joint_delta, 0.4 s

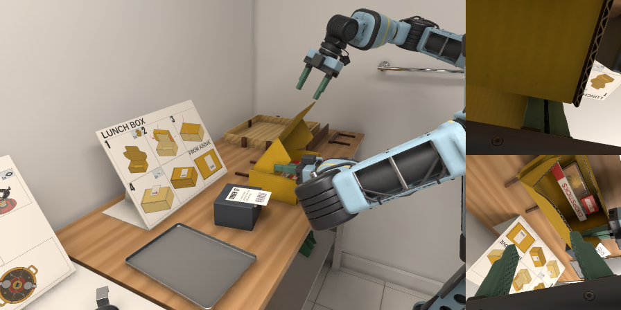R joints 118 38 -94 101 91 -72 -13, 526 -120 1165, 36 25 -90, -92 25 -30, 63. L joints 68 21 -99 103 -30 -92 101, 526 68 964, 99 10 -10, -10 100 1, 2. Torso joints 502. Base. Camera 114 882 1381, 54 -75 -38, -82 -58 -2

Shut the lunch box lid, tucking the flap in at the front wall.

R504326478281581398324505 L502499500500496497499498 T499 B500500500
